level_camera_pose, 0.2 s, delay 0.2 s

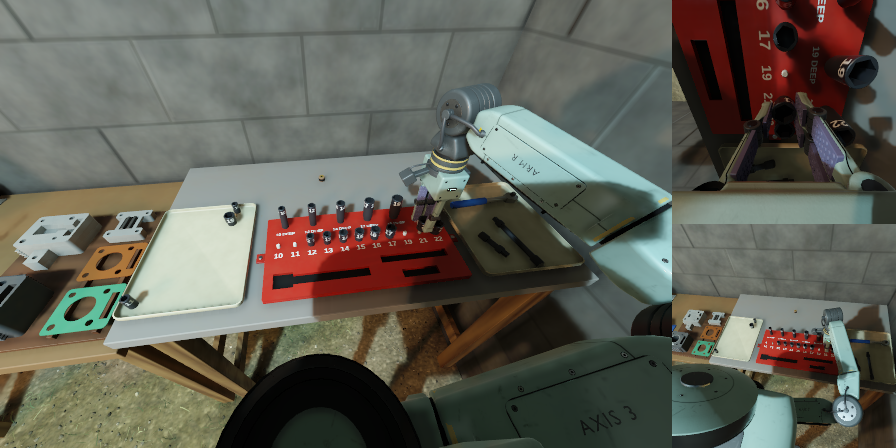R 207 398 390, 0 100 0, -13 0 99, 28. Base. Camera 460, 0 73 69, 100 0 0
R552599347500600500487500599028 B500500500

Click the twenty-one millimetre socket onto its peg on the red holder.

R551601348500600500487500599000
